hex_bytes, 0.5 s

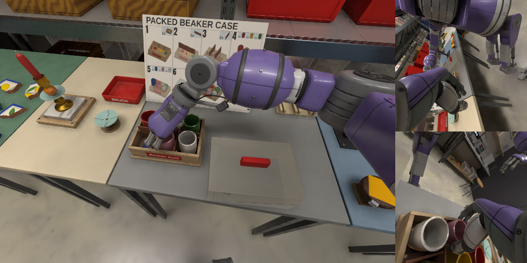R -96 411 280, -25 94 23, -67 0 -74, 57, tips 15 11 124, 24 83 125, 7 82 125, -10 40 63. L -396 239 12, -9 92 37, -99 -5 -12, 13, tips 15 -33 124, 23 -60 125, 6 -61 125, -10 -40 66. Base. Head -10 54. Camera 497, 0 81 59, 100 0 0

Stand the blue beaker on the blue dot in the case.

77B7525FE8507FF8DF5897FF7DF80080082E80080082E80080080080E800800800800800800DD2800800800800800800800800800800800800800800800800800
